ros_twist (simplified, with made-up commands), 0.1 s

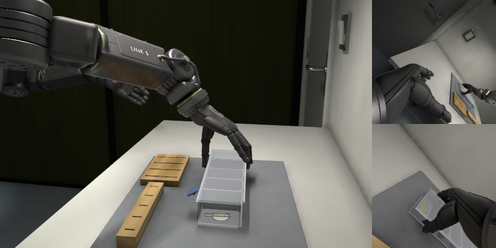R 656 -77 41, 0 -7 -100, 100 -5 0, 72, tips 10 9 107, 18 97 101, 3 91 105, -11 90 101, -24 88 86. L 399 287 128, 34 -94 -8, -85 -34 41, 81, tips 13 10 103, 18 -89 104, 3 -89 105, -11 -90 102, -24 -88 86. Base. Camera 641 -791 302, -7 97 -25, 100 7 -1

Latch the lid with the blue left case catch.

right_twist: {linear: {x: 0.005, y: 0.001, z: 0.004}, angular: {x: 0.00, y: 0.00, z: 0.00}}
right_gripper: {position: 0.073}
right_thumb: {thumb_x: 0.002, thumb_y: -0.021, thumb_z: -0.001}
right_index: {index_x: 0.000, index_y: 0.011, index_z: -0.011}
right_middle: {middle_x: 0.000, middle_y: 0.000, middle_z: 0.000}
right_ring: {ring_x: 0.000, ring_y: 0.000, ring_z: 0.000}
right_little: {little_x: -0.001, little_y: 0.011, little_z: -0.011}
left_twist: {linear: {x: 0.003, y: 0.000, z: -0.001}, angular: {x: 0.00, y: 0.00, z: 0.00}}
left_gripper: {position: 0.081}
left_thumb: {thumb_x: 0.000, thumb_y: 0.000, thumb_z: 0.000}
left_index: {index_x: 0.000, index_y: 0.000, index_z: 0.000}
left_middle: {middle_x: 0.000, middle_y: 0.000, middle_z: 0.000}
left_ring: {ring_x: 0.000, ring_y: 0.000, ring_z: 0.000}
left_little: {little_x: 0.000, little_y: 0.000, little_z: 0.000}
cmd_vel: {linear: {x: 0.000, y: 0.000}, angular: {z: 0.00}}
